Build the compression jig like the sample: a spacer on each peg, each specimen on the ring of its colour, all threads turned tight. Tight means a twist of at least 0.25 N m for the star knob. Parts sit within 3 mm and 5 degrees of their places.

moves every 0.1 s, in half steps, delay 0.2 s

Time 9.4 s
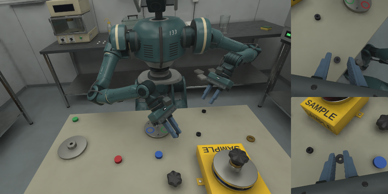C535 R521623359552574458438500422018e431607416 L565620405448580470449500586036e644590476

R443516533502478501500
R461522523502486501500
R479520511500494500500
R492514505
hold
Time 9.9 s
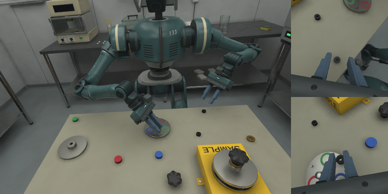C535 R506625368560574471457500410017e414604425 L565620406448580470449500586036e644590476

hold
hold
R499498497
R500500496
R500506496
R501512498
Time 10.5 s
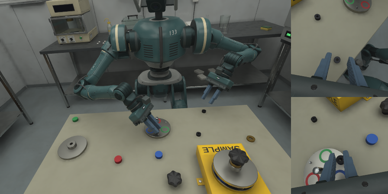C535 R505626368561574472458500409017e413605426 L565620405448580470449500586036e644590476

R500510500
hold
hold
R500504500
R500508500
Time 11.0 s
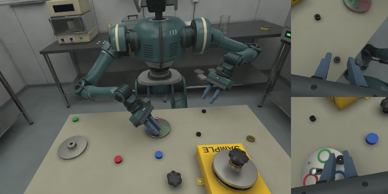C535 R505628368561574472458500409017e413605427 L565620405448580470449500586036e644590476

hold
hold
R500502500
R500496500
R500490500
R500486500
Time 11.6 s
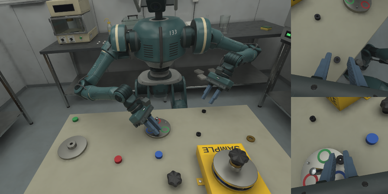C535 R505628368561574471458500409017e413605427 L565620406448580470449500586036e644590476

R500490500
hold
hold
hold
R502506501
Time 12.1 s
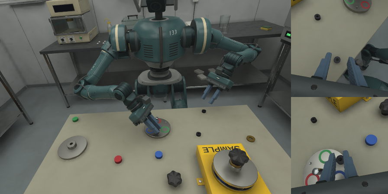C535 R505626368561574472458500409017e413605426 L565620405448580470449500586036e644590476

R503512502
R502516501
R500516500
hold
R499506502
hold
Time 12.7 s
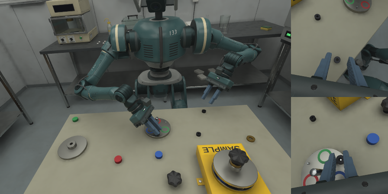C535 R506628368561574471458500409017e413606427 L565620406448580470449500586036e644590476

hold
R499500502500500500512
hold
hold
hold
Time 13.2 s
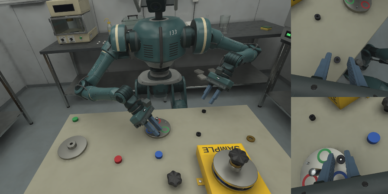C535 R505629368561574472458500409027e413606427 L565620405448580470449500586036e644590476

R501498498
R500488500
R500472500
R507452500502502501500
R521440501502506501507
R548442501500510500500
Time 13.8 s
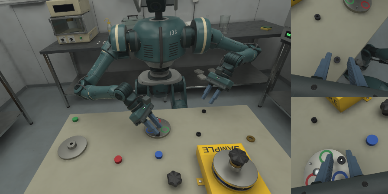C535 R505625368560574472457500410029e413605426 L565620406448580470449500586036e644590476

R573456502500512500500
R588476501500514500500
R592496502500516500500
R591512504500516500500
R587524503500516500500
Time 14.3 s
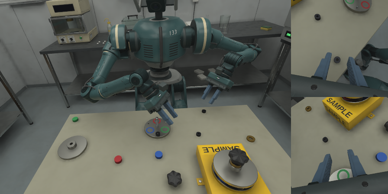C535 R523614368557575466448500415036e426603415 L565620405448580470449500586036e644590476

R578534502500514500500
R563540503500510500500
R543532502500506500500
R525520501500504500500
R513512501
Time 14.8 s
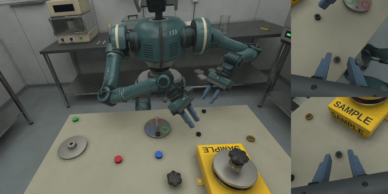C535 R544622369551576459438500422036e447607411 L565620405448580470449500586036e644590476

hold
hold
hold
hold
R506508494
R509520489
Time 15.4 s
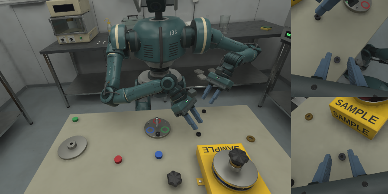C535 R547624369551576459436500423036e451608411 L565620405448580470449500586036e644590476

R511536490
R507546492
R505538496
R501522498498500499500
R500512500
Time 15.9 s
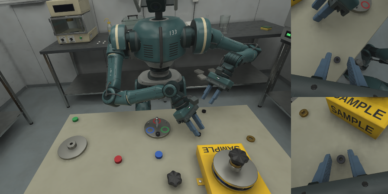C535 R549632367551576459437500423036e452610412 L565620405448580470449500586036e644590476

hold
hold
R500500500500500500476
hold
hold
hold
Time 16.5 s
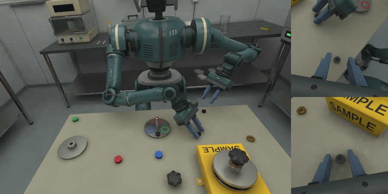C535 R549634367551575458437500423036e452612413 L565620405448580470449500586036e644590476

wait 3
R500498500500500500490
hold
hold
R500500500
hold
hold
R493486503
R484472507500502500500
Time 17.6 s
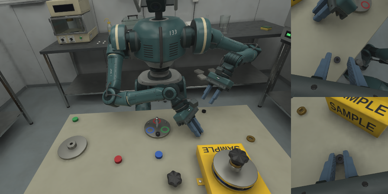C535 R549634367551575458437500423018e452611413 L565620405448580470449500586036e644590476

R460460520500508500500
R436454536502514501500
R417464546502520501500
R406480548500522500500
R407498549500520500500
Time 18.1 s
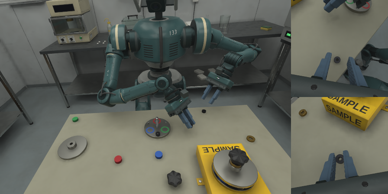C535 R538625373548575455431500428018e445611414 L565620405448580470449500586036e644590476

R414512546502518501500
R438518533502512501500
R463518520500506500500
R483510509
R495504504
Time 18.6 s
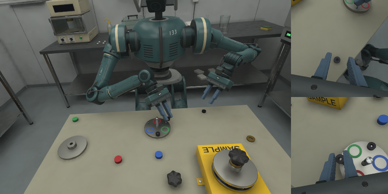C535 R517626384540575448421500439018e427614424 L565620406448580470449500586036e644590476

hold
hold
R498508499 L494512499
R498514499 L486528496
R498516499 L487548494
R500514500 L491562495
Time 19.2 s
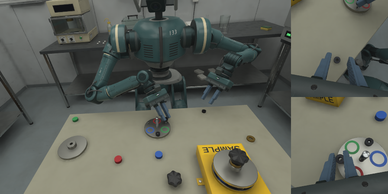C535 R515627385540575447420500440018e425614426 L564621405448580470450500586036e644591476

R501514503 L495554497
R502512501 L498532499
R500506500 L500516500
hold
hold
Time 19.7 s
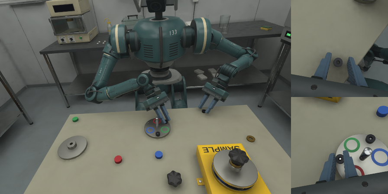C535 R515631384540575447420500440018e424616428 L562634404448580470450500586036e641597476

L500498500501500498476
hold
hold
hold
L500500500
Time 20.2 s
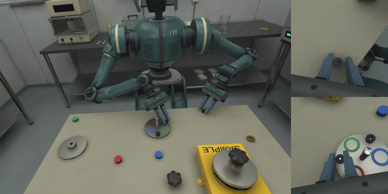C535 R515631385540575447420500440018e424616428 L562634404448580470450500586023e641597476

hold
hold
L500500500500500500490
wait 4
R500502500502500501511
hold
hold
hold
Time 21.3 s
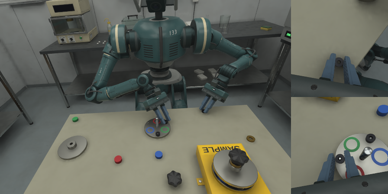C535 R515632385539576448420500440026e424616428 L562634404448580470450500586018e641597476

L498494499
L492482498
R500492500 L475474487
R498478499 L452470471500496500500
R491458499500504500500 L431470463500494500500
R479438504500508500500 L416474468499494502500
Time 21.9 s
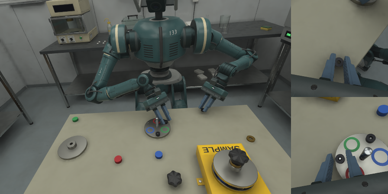C535 R515631385539576448420500440029e424615428 L560631403448580470450500586018e640599473

R456430506500512500500 L406478481499494502500
R427442510502516501500 L402480492500494500500
R409458499503518499516 L401484506500492500500
R404472482503522499500 L402488520500492500500e399544444
R400482468502524501500 L406494525500492500500e397540457
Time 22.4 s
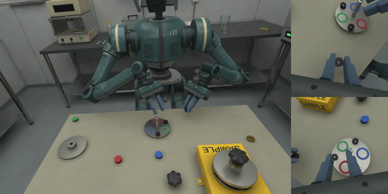C535 R505616386534576445415500447029e421610425 L536624396450580467445500583018e620617448

R400488465502524501500 L409498523500490500500e412520456
R396492470502524501500 L414502500499488502500e435490438
R394496478502522501500 L418504465499490502500e445476432
R395500488502522501500 L427508442502492501500e442482449
R393502496502522501500 L436510436502494501500
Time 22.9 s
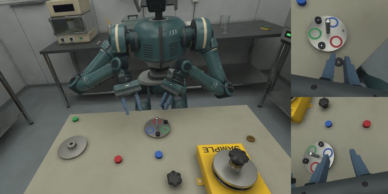C535 R477610379522577440406501467045e402601436 L510622400454580461437501577018e595623432

R395504504503520499500 L450510447499496502500
R396508514503520499500 L471510464
R403510521502520501500 L486508477
R420508524502516501500 L495504490
R432508524502514501500 L499502497
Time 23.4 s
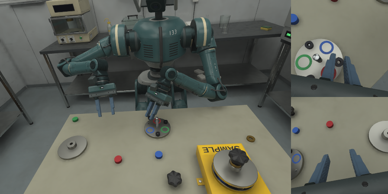C535 R447611379509578439401501487045e384582458 L494625386455580459433501574018e582620423

R429512529502516501500e512334542
R416516543503520499500e528360550
R409518555503522499500e533390557
R413524562503522499500e530428555
R423530559502520501500e522460546
